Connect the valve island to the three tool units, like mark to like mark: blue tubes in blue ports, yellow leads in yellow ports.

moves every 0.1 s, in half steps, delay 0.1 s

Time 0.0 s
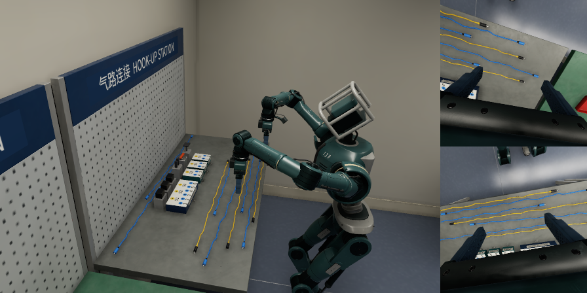C526 R564686647500600501486501401110e605645708 L526693558500600500487500401110e581651509

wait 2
L501502506504498501500
L502502514508496499500
L503504523512496500500
L502504533518494500500e502498498
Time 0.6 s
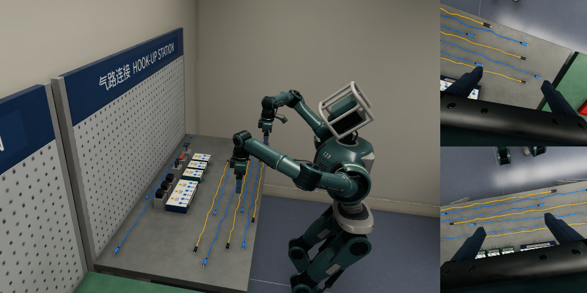C526 R564686647500600501486501401110e605645708 L526693560500600504489504401110e581652509

L504502543522490499500e504496497
L507498551529486498500e503500496
L508496560533482494500e503504492
L508492566539480493500e503504492
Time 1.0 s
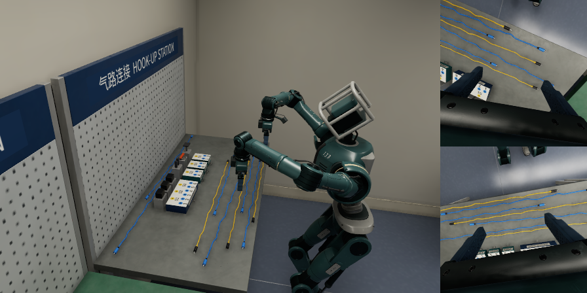C526 R564686648500600501486501401110e605645708 L527694570500598522498522402110e582652508

L509486574544476490500e505502491
L510478576546472486500e506504489
L510468578549468482500e506504489
L506458577553464477500e508506487
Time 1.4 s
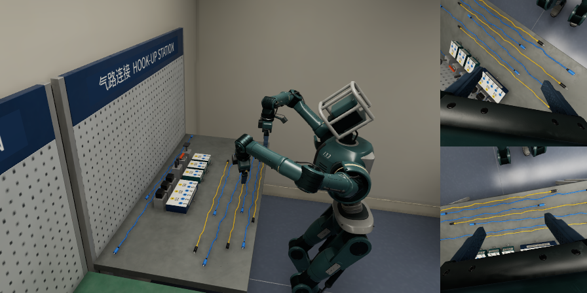C526 R564686647500600501487501401110e605645708 L529690586501585552518551416110e582652506

L500446575558458471500e508506487
L495436568559454463500e508508485
L488430559560452457500e508508485
L476428545563450452500e508508485
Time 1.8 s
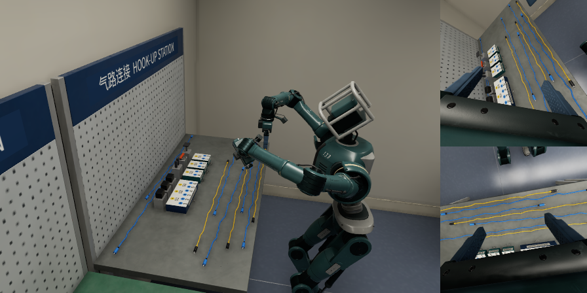C526 R564686648500600501486501401110e605645708 L529678602497557582555570454110e584653504

L464426530564446446500e510508483
L454430514563444438500e510508485
L444440499564442430500e508508487
L437456488565440420500
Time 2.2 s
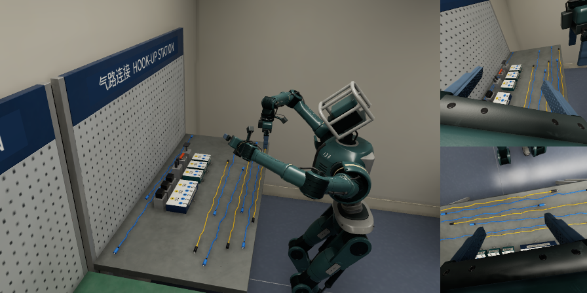C526 R564686647500600501486501401110e605645708 L521663607476520595588545513110e586655501

L438474480564442414500
L441482472563444417500
L445478459557444431500
L454472448547446446500e511494493
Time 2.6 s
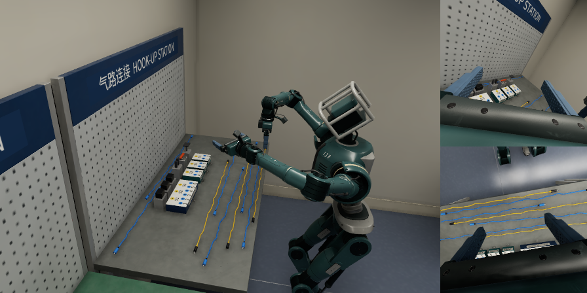C526 R564686648500600501486501401110e605645708 L508656602443502582579473555110e587656499

L466474439538446455500e513492492
L477484432534446458500e511498489
L488492424529448459500e514498488
L497504415525450461500e518500484
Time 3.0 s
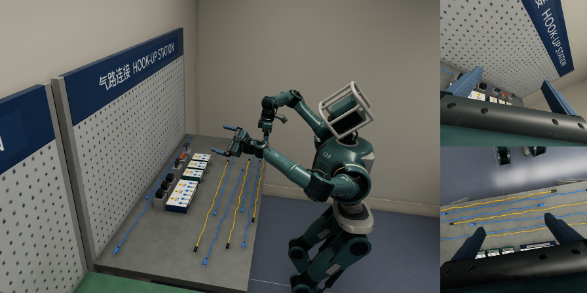C526 R564686648500600501486501401110e605645708 L501652587414508551532431565110e590655497

L509524418513454461500e516498486
L518548428499456462500e509496493
L524564439487460462500e504492501
L532572444479464461500e501490506
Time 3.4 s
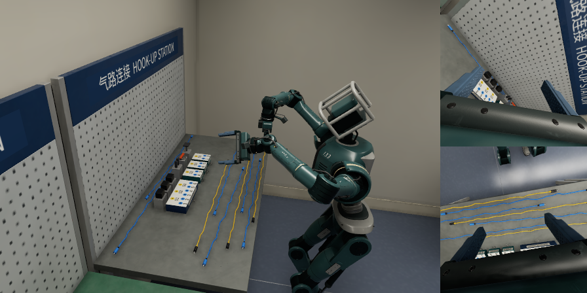C526 R564686647500600501486501401110e605645708 L504659572408529526495425566110e592655495

L539570445475468460500e499488508
L550564444475470462500e499488508
L555556447474474464500e499490506
L559550449472476464500
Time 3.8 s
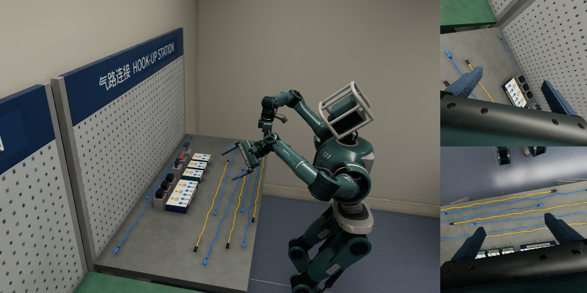C526 R564686647500600501486501401110e605645708 L513673561417556498460443572110e592653496

L559540451474480466500
L560532455474482468500
L558524459476484471500
L555518463477486473500
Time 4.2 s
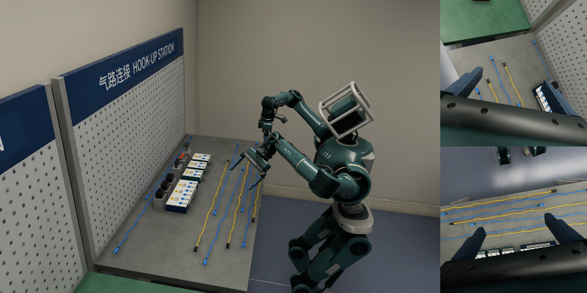C526 R564686647500600501486501401110e605645708 L526682551435571475438469573110e593651497

L549514468481488477500
L544508471482490480500e496500503
L537504477484492482500
L529504482488494486500
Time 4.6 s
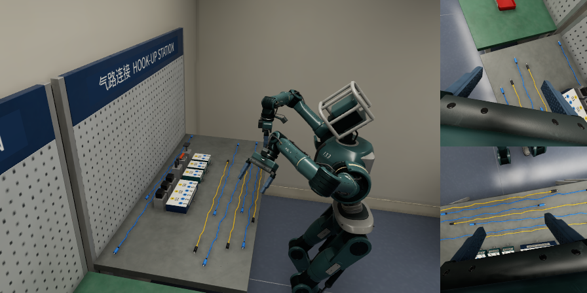C526 R564686647500600501486501401110e605645708 L537684543451576458429492570110e593649497

L522502487491496491500
L515500490493496493500
L509500495
hold
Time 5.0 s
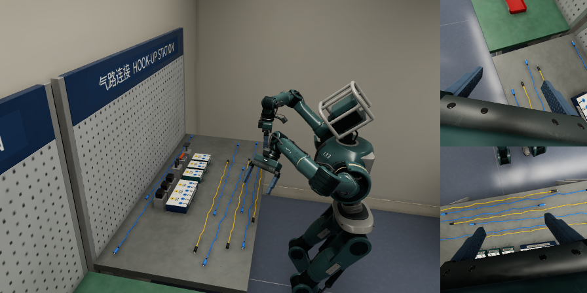C526 R564686648500600501486501401110e605645708 L541685541456576453426500568110e593649498

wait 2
R500500498
R501500494496502499500
R502502488492502499500
R505504480488504498500
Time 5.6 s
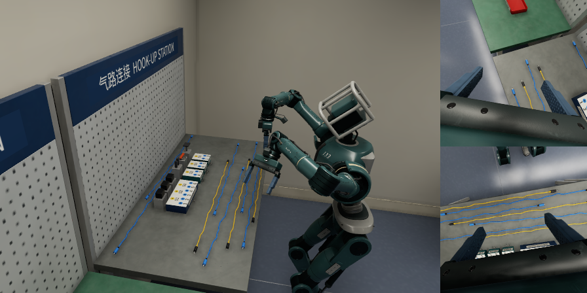C526 R565686647501600499486499401110e605645709 L541685541456576453426500568110e593649498

R506504472484506496500e504498501
R507502463480510495500e506496501
R508500455476512495500e504500503
R511498449471514492500e503502506
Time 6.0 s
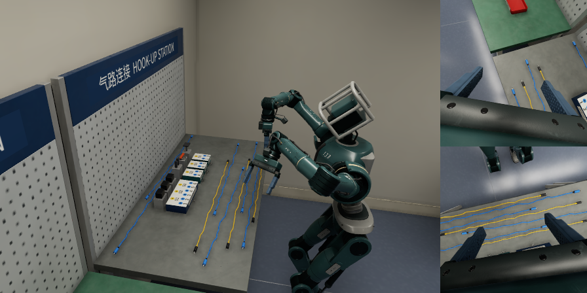C526 R566687640503599486480487403110e605645709 L541685541456576453426500568110e593649498

R511494443465518489500e503504508
R512488437461522487500e505504509 L500500500
R511482433460524485500e505504507
R509474431456528482500e505504509
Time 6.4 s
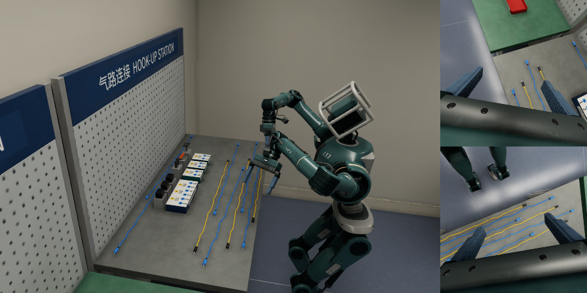C526 R568686629507593464467468411110e606645710 L541685541456576453427500568110e593649498

R505466430452532478500e505504509
R501458432451536473500e505506509
R494448435450540469500e505506509
R486440440448544463500e507506511
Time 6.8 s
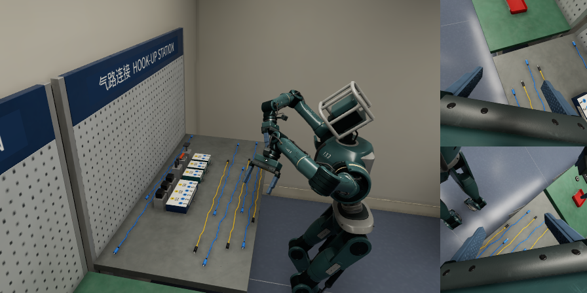C526 R570678612508571430438449440110e607646712 L541685541456576453426500568110e593649498

R474434448447548459500e507506511
R463430461445550455500e507508511
R449430475444552452500e507508511
R437434490444556448500e508508513
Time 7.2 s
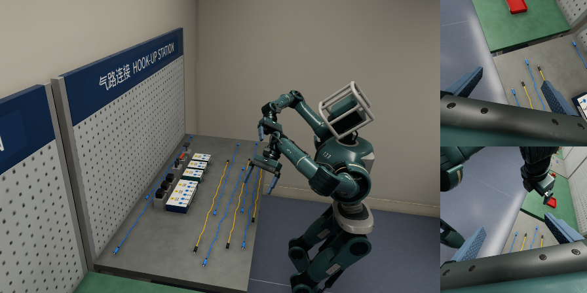C526 R565665602499542409412457481110e608647713 L541685541456576453426500568110e593649498

R427442507445558444500e509506511
R416454523445560442500
R412466539450560447500
R413480547455560456500
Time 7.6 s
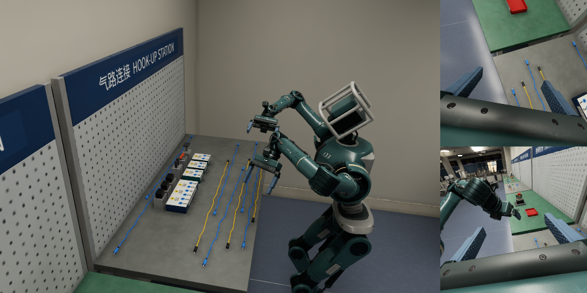C526 R550652602469510406405499531110e610648716 L541685541456576453426500568110e593649498

R421488550464558469500e498504502
R431494551476556481500e494502497
R441498551487556488500e491500493
R453502550497554494500e489498491
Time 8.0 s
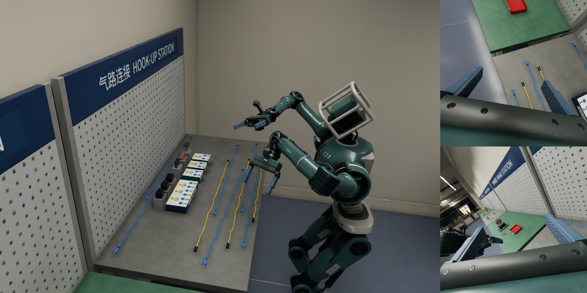C526 R531649614429500429434536566110e609649716 L541685541456576453426500568110e593649498

R463506554504552497500e489498489
R472512559509550495500e489498489
R480518562511550491500e487498488
R489524565514550488500e488496486
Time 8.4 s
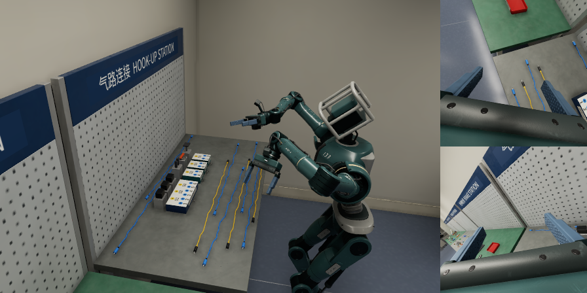C526 R524651624410504457461536585110e608649714 L541685541456576453426500568110e593649498

R499530570514548482500e492494487
R508538578511548475500e495492489
R517546583508550471500e497492492
R529554588506552467500e501492494
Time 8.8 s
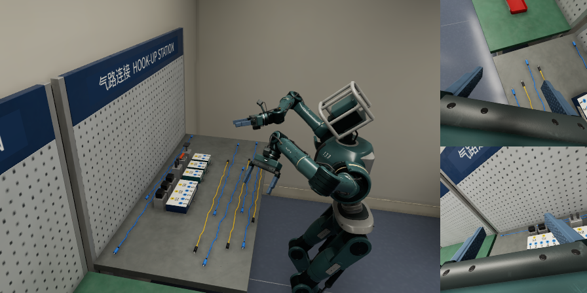C526 R523658641402521496503529596110e606647712 L541685541456576453426500568110e593649498

R543556590505552462500
R555554588503550460500
R564550585503548460500
R571546578501546462500e512488502
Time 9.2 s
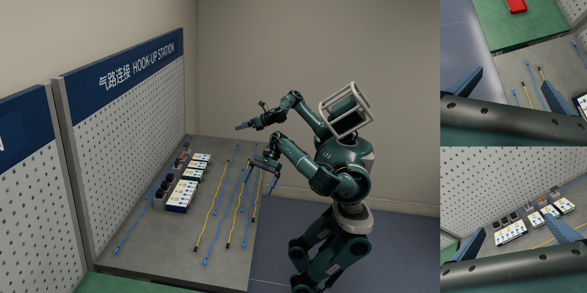C526 R533670660417546531544519588110e608646712 L541685541456576453426500568110e593649498

R572540570498544466500e514486502
R569534559496542469500e516488504
R562530550493538475500e515492506
R553524541490534481500e515492506
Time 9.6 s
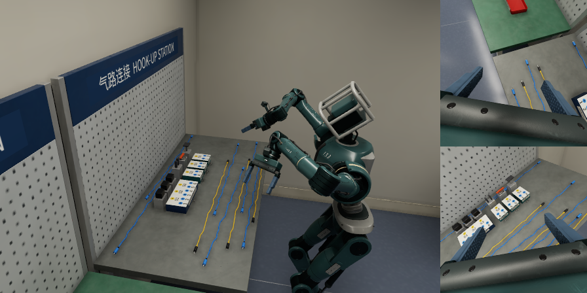C526 R546678673441563551569506572110e610644712 L541685541456576453426500568110e593649498

R544520532490530485500e515494508
R537518527490526487500e513496506
R530514520491522491500e513496506
R524510513493516493500e511496506
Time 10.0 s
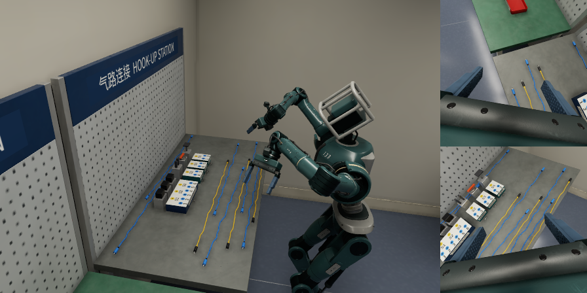C526 R556683681464574557585501553110e614642714 L541685541456576453426500568110e593649498

R519508509495512495500e507498505
R511506506496508497500e504498503
hold
hold
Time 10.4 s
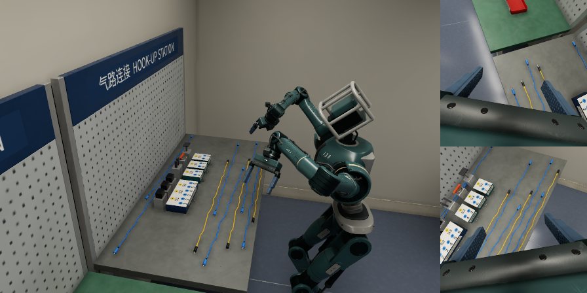C526 R560685683470576557589500546110e615642715 L541685541456576453426500568110e593649498

hold
R500504500 L500506500
R500516500e500518500 L500516500e500518500
R500532500e500534500 L500532500e500534500
R498544500e500544500 L500544500e500542500
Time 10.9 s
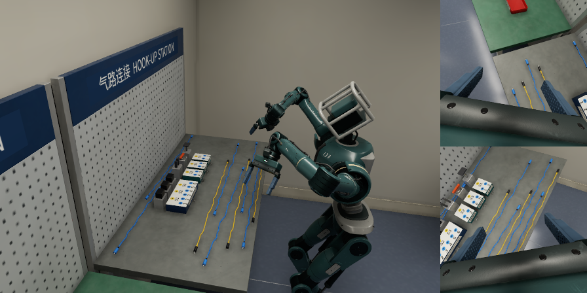C526 R560687683470577557589500546110e615646715 L541687541456576453426500568110e593653498

R498552500e498546502 L500552500e498546500
R500550500e498546502 L500548500e498544500
R500542500e500542500 L500542500e500542500
R500540500e500540500 L500540500e500542500
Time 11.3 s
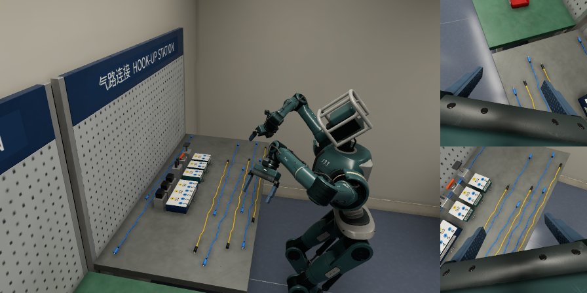C526 R560697683470577557589500546110e615653715 L541697541456576453426500568110e592660498

R500540500e500540500 L500540500e500540500
R500540500e500540500 L500540500e500538500
R500538500e502540500 L500538500e500538500
R500540500e500540500 L500540500e500542500
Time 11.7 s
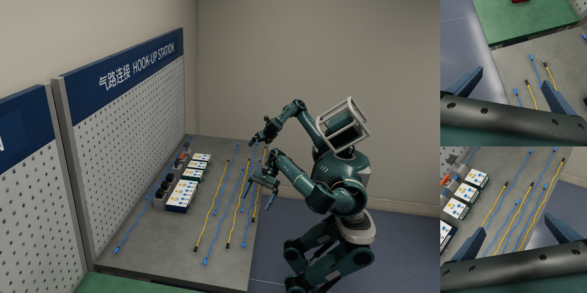C526 R560707683470577557589500546110e615664715 L541707541456576453426500568110e593671498

R500540500e500540500 L500540500e500540500
R500532500e502536498 L500532500e502536502
R500516500e504526499 L500518500e502526502
L500504500
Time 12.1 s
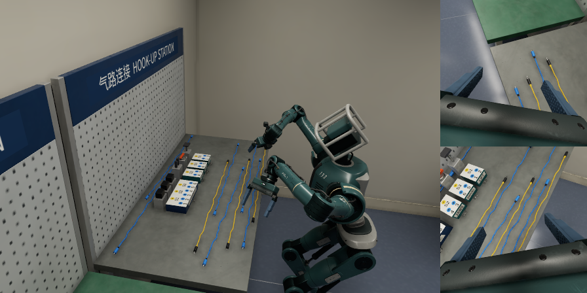C526 R560714683470577557589500546110e615670715 L540714541456576453426500568110e593677498

R500500500
hold
hold
hold
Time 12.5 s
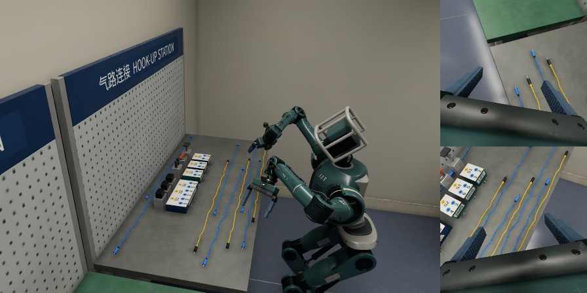C526 R560714683470576557589500546110e615671715 L541714541456576453426500568110e593679498

B503502500
B509506499
B519512498
B529518497
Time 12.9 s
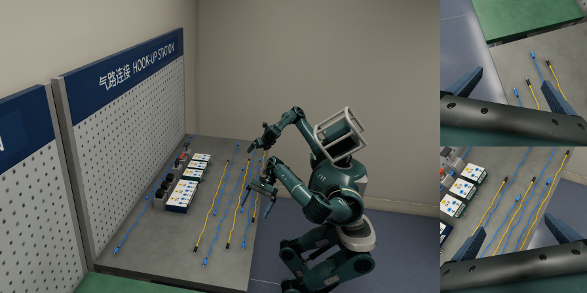C526 R557714682470577557589500546110e614672714 L538714540456576453427500568110e591679497

B538523496
B545527496
B550531495
B554534495
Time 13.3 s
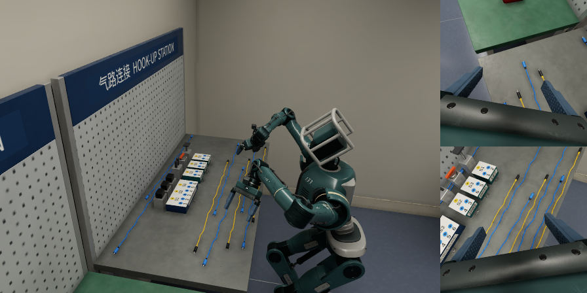C526 R537714674471577557589500545110e593672705 L516714532455576453428500569110e567679488

B556535494
B556535494
B555534495
B553532495
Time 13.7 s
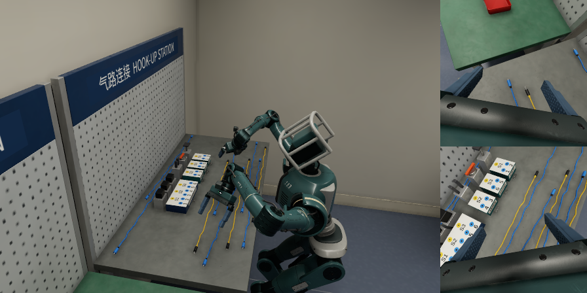C526 R512714664472577558590500543110e569672694 L488714523455576454429500570110e539679478

B549530495
B543527496
B535522497
B527516497
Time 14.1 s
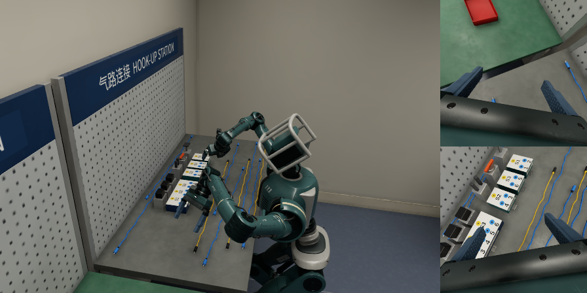C526 R494714657473577558591500542110e553672688 L469714516454577455429500571110e521679472

B518511498
B508505499
hold
hold
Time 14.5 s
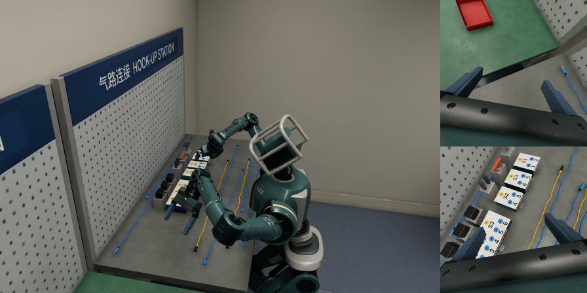C526 R487714655473576559591500542110e545672684 L462714514454577455430500571110e512679469

hold
hold
hold
hold
L470510514500502500460e491484521
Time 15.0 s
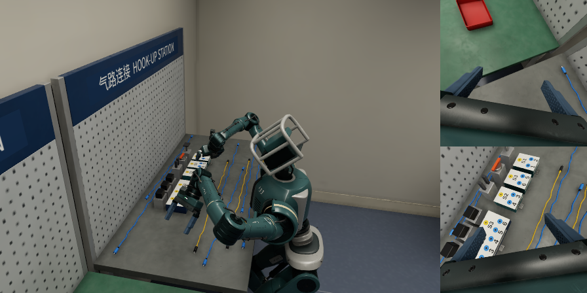C526 R488714655473577558591500542110e545672685 L462714514454576455430500571110e512679469

L438518530498502502460e476478541
L416524541498502502460e460488557
L405528546498504502460e451502564
L399530547497504504460e449508568
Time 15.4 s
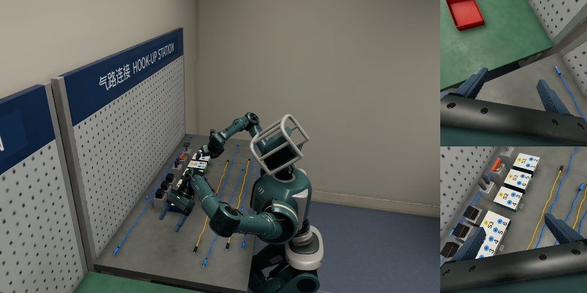C526 R488714655473577558591500542110e545672685 L451717520453576455431500572087e507676476

L399530549497504504461e450512572
L399530551497504504500e454518575
L399532551499506504500e452532576
L401536548499506504500e454542575
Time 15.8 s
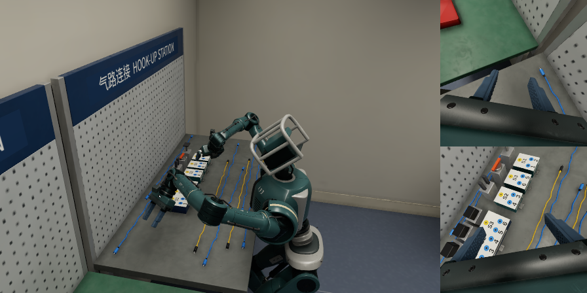C526 R488714655473576559591500542110e545672685 L429723530451574454432501574051e496678492

L405546544497504504500e459546579
L414562539497504504500
L425578535497506504500
L440592524497506504500
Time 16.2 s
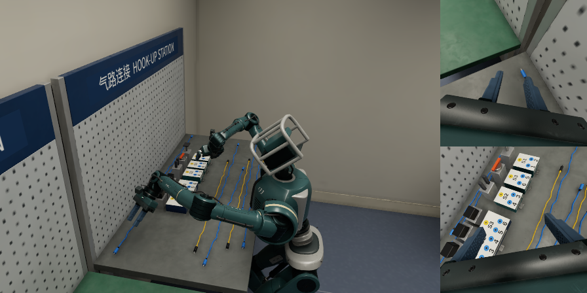C526 R488714655473577558591500542110e545672685 L407735541448573455435500576039e486691512

L456600516497506504500
L471592508
L481574504500502502500
L492540501500502502500e497518510
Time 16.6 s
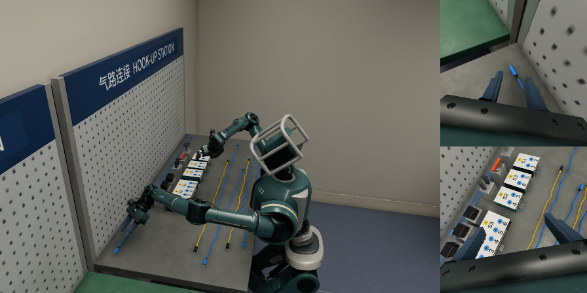C526 R488714655473577558591500542110e545672685 L399754544446571455437501578039e483703519

L498514502
hold
hold
L486514484
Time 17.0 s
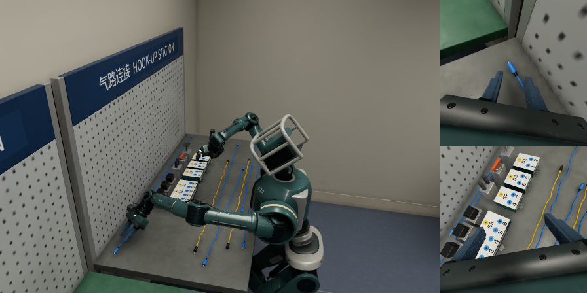C526 R488714655473577558591500542110e545672685 L398758544445571456438500578039e483704520

L471528472
L468540468
L471540474
L480536481
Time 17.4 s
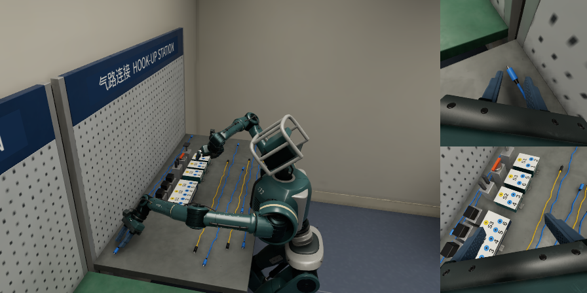C526 R488714655473577558591500542110e545672685 L393763539445571456438500578039e483708520

L491530491
L496518497
hold
hold
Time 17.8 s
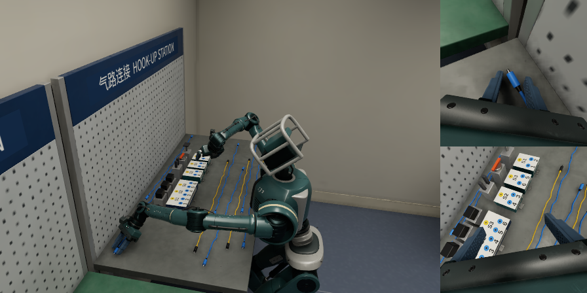C526 R488714655473576558591500542110e545672685 L391769537445571456438500578039e482713522

hold
L500504500500500500461
hold
hold
